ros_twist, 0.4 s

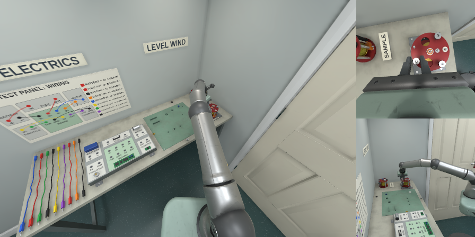R 802 -54 105, 24 -39 -89, -86 -52 0, 23. Head 2 45. Camera 13 154 719, 70 3 -71, 4 -100 0

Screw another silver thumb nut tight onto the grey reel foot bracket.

twist: {linear: {x: -0.001, y: -0.001, z: -0.002}, angular: {x: 0.07, y: 0.12, z: 2.06}}
gripper: {position: 0.023}
head: {pan: 0.00, tilt: 0.00}
